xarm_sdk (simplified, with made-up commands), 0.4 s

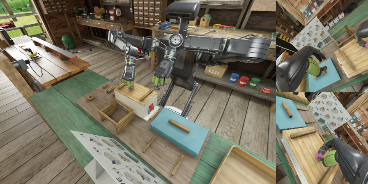R 456 -99 158, 1 -1 -100, 87 49 1, 11, tips 15 33 125, 24 58 126, 6 60 126, -10 42 60, -22 40 54. L 449 94 251, 0 0 -100, -100 0 0, 25, tips 15 -27 124, 24 -67 126, 6 -67 125, -10 -40 66, -21 -39 60. Base. Camera 917 359 646, -58 -51 -63, -64 77 -4
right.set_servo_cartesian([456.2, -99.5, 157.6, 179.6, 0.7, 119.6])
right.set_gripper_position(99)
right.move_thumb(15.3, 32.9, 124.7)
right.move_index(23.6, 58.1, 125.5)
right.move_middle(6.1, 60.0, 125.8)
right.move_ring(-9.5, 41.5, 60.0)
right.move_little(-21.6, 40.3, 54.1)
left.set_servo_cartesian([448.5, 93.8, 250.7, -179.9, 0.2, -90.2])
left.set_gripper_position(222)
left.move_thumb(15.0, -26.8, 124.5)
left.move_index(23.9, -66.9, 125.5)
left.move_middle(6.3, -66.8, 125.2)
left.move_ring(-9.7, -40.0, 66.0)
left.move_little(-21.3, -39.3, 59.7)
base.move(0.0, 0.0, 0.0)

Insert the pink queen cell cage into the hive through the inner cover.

right.set_servo_cartesian([456.5, -99.2, 153.2, 179.5, 0.8, 119.5])
right.set_gripper_position(0)
right.move_thumb(14.3, 36.9, 123.7)
right.move_index(23.4, 56.0, 124.9)
right.move_middle(6.6, 54.8, 123.5)
right.move_ring(-9.6, 41.6, 59.9)
right.move_little(-21.4, 40.3, 54.0)
left.set_servo_cartesian([448.5, 93.8, 250.8, -179.9, 0.3, -90.2])
left.set_gripper_position(223)
left.move_thumb(14.7, -26.3, 124.4)
left.move_index(23.7, -67.1, 125.5)
left.move_middle(6.3, -66.7, 125.2)
left.move_ring(-9.7, -40.0, 66.1)
left.move_little(-21.0, -39.3, 59.2)
base.move(0.1, 0.1, 0.0)
